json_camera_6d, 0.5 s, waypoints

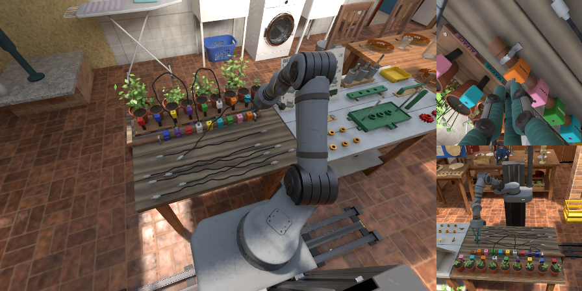R 194 -199 986, -14 13 98, 27 96 -9, 10. Base. Head -17 54. Camera 790, 0 -59 -81
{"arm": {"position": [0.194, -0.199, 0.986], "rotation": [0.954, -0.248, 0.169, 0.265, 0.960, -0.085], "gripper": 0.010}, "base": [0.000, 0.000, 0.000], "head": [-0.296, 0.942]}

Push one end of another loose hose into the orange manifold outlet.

{"arm": {"position": [0.184, -0.209, 0.997], "rotation": [0.954, -0.246, 0.172, 0.262, 0.962, -0.079], "gripper": 0.000}, "base": [0.000, 0.000, 0.000], "head": [-0.289, 0.943]}
